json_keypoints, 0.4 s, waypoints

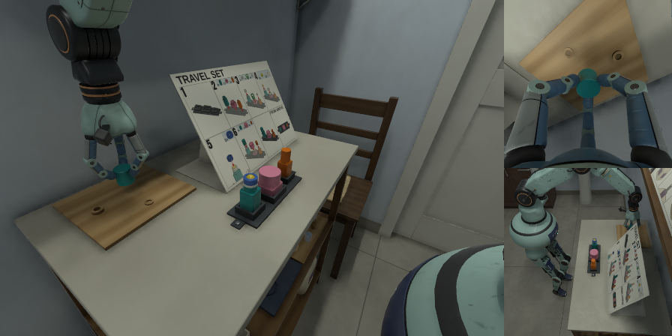R 612 143 890, 7 2 -100, 78 62 6, 30, tips 0 -23 146, 20 12 146, -19 11 146. Base. Camera 115 239 1144, 62 -60 -50, -70 -72 1
{"arm": {"points": [603.9, 140.7, 1009.9, 592.6, 127.4, 888.6, 631.5, 158.6, 891.9], "thumb": [0.0, -23.2, 146.2], "index": [20.3, 12.2, 145.9], "middle": [-19.0, 11.2, 146.3]}, "base": [0.0, 0.0, 0.000]}

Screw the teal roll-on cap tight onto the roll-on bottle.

{"arm": {"points": [530.6, 79.8, 1035.3, 532.1, 63.7, 915.1, 537.4, 98.5, 915.7], "thumb": [0.0, -9.3, 140.2], "index": [3.4, 1.3, 136.9], "middle": [-1.1, 0.2, 136.3]}, "base": [-0.1, 0.2, 0.000]}
